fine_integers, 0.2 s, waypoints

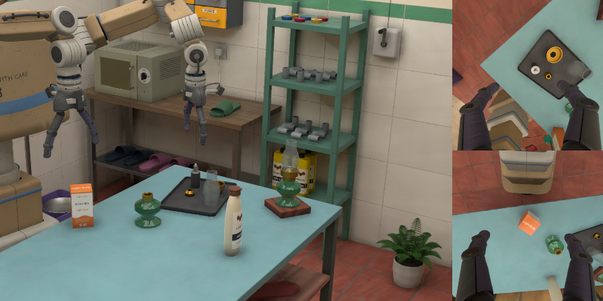R 347 16 949, 0 0 -100, 0 100 0, 126, tips 0 -74 146, 0 74 147. L 392 413 899, -1 0 -100, 91 -42 -1, 101, tips 0 60 146, 0 -58 147. Base. Camera 1715 -987 1542, -61 71 -34, 75 66 3
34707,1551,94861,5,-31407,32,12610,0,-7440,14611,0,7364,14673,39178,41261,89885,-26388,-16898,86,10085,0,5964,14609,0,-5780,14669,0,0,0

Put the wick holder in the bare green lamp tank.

34672,1561,94923,4,-31411,16,12610,0,-7436,14613,0,7361,14675,41060,39719,85685,-25797,-17975,44,8221,0,5153,14671,0,-3816,14625,58,48,2
